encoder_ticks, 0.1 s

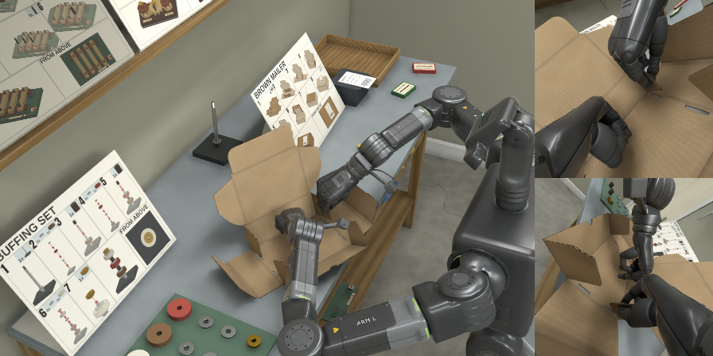R joints 94 43 -89 119 61 -55 14, 481 -58 49, 31 -8 -95, 43 90 6, 0, tips 13 45 123, 16 56 125, 7 46 62, -10 43 56, -22 42 51. L joints 76 41 -75 109 55 -47 27, 525 41 14, 18 -19 -97, -68 69 -26, 0, tips 21 -44 80, 18 -42 121, 6 -43 74, -10 -40 66, -22 -38 60. Torso joints 221. Base. Camera -56 1043 1177, 43 -64 -64, -85 -52 -4
3122,2535,1040,3400,2746,1424,2212,0,13,45,123,16,56,125,7,46,62,-10,43,56,-22,42,51,2908,2519,1195,3292,2672,1509,2353,0,21,-44,80,18,-42,121,6,-43,74,-10,-40,66,-22,-38,60,221,0,0,2048

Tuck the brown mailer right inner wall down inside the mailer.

3119,2536,1032,3358,2807,1466,2114,0,24,78,104,23,23,107,7,45,63,-11,43,56,-22,42,51,2889,2506,1202,3290,2605,1483,2422,0,21,-45,81,14,-57,126,6,-43,74,-10,-40,66,-22,-38,60,224,0,0,2048
